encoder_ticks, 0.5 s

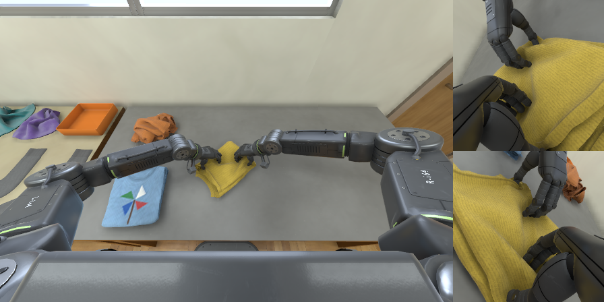R joints 75 40 -109 97 79 -27 -7, 482 -77 799, -1 0 -100, 40 92 -1, 37, tips 14 14 105, 18 65 105, 4 62 105, -11 58 102, -23 59 92. L joints 52 42 -80 103 60 -43 -2, 467 68 802, 1 0 -100, -47 88 -1, 60, tips 13 -3 104, 18 -76 105, 3 -75 105, -11 -76 102, -23 -76 91. Torso joints 726. Base. Head 0 54. Camera 125 0 1386, 58 0 -81, 0 -100 0
2907,2503,805,3154,2942,1738,1971,37,14,14,105,18,65,105,4,62,105,-11,58,102,-23,59,92,2644,2531,1138,3220,2733,1555,2030,60,13,-3,104,18,-76,105,3,-75,105,-11,-76,102,-23,-76,91,726,0,0,2048,2048,2668

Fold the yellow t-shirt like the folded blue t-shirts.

2859,2433,903,2974,3265,1612,1479,35,13,16,104,18,65,105,4,62,105,-11,58,102,-23,60,92,2568,2529,1190,3299,2493,1469,2336,59,13,-3,104,17,-76,105,3,-73,105,-11,-76,102,-23,-78,90,725,0,0,2048,2048,2668
